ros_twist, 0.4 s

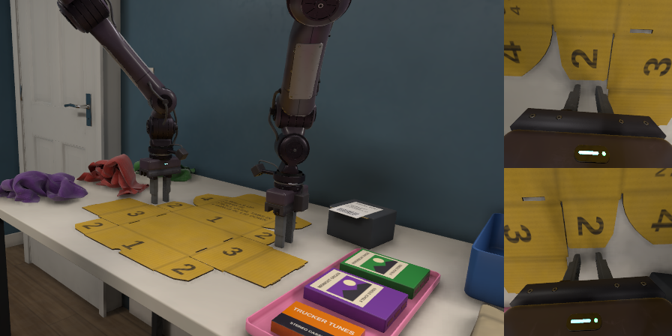R 499 -130 12, 0 0 -100, 100 6 0, 28. L 497 302 12, 0 0 -100, -100 6 0, 28. Base. Camera -201 -568 330, 78 60 -19, 62 -78 6

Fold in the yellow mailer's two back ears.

right_twist: {linear: {x: 0.004, y: 0.039, z: 0.003}, angular: {x: -0.01, y: 0.02, z: 0.01}}
right_gripper: {position: 0.028}
left_twist: {linear: {x: 0.004, y: -0.046, z: 0.003}, angular: {x: 0.00, y: 0.00, z: 0.00}}
left_gripper: {position: 0.028}
cmd_vel: {linear: {x: 0.000, y: 0.000}, angular: {z: 0.000}}
